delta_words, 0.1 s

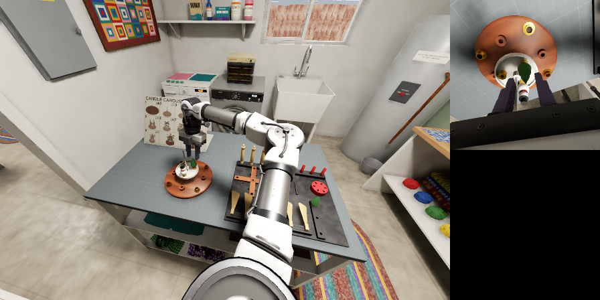R -146 474 501, -9 98 -17, 90 1 -43, 34. Base. Camera 1441, 0 66 75, 100 0 0

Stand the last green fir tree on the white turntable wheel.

R right 16 up 21 away 5 ccw 1
